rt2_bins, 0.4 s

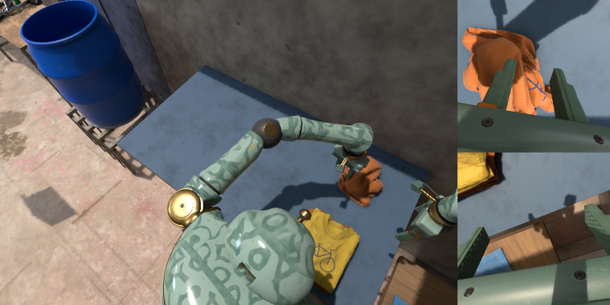R 557 -212 207, 0 12 -99, 100 -1 -1, 110. L 615 36 141, 4 -7 -100, 12 99 -7, 40. Base. Camera 47 -38 1020, 31 43 -85, 73 -68 -8

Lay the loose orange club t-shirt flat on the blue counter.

0 128 128 128 128 128 128 1 137 128 106 113 124 168 178 128 128 128
